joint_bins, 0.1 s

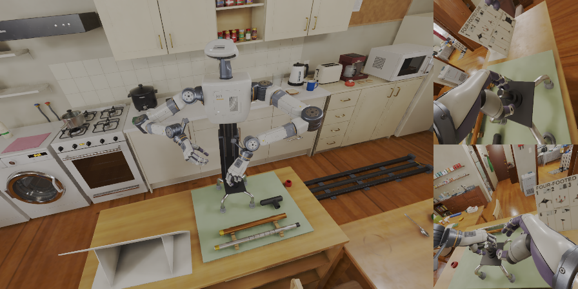R joints 21 65 -29 135 57 -41 81, 460 -128 291, 5 82 -58, 100 -6 0, 40, tips 15 19 125, 24 74 125, 7 74 125, -10 41 66, -21 39 59. L joints 82 35 -101 113 52 -48 46, 488 12 150, -3 -2 -100, -70 72 0, 39, tips 15 -20 124, 24 -75 125, 6 -74 125, -10 -41 57, -22 -41 52. Torso joints 823. Base. Camera 1212 -19 927, -80 -5 -59, -1 100 -8

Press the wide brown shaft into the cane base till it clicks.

131 128 129 129 131 126 129 107 128 128 128 128 128 128 128 128 128 128 128 128 128 128 128 141 129 128 132 142 125 127 111 128 128 128 128 128 128 128 128 128 128 128 128 128 129 128 124 128 128 128
